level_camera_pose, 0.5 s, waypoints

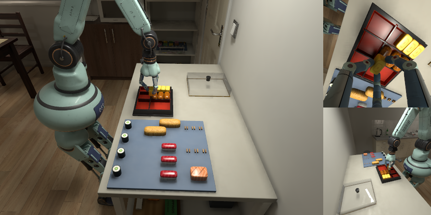R -55 555 861, 0 100 -1, 100 0 -2, 35, tips 0 -16 146, 26 15 148, -26 15 147. Base. Camera 641, 0 62 79, 100 0 0
R486639465500600499600500498035t500500500i500500500m500500500 B500500500

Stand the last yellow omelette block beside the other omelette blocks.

R489639483499600500600501499020t500502499i498499499m503499499 B499500500
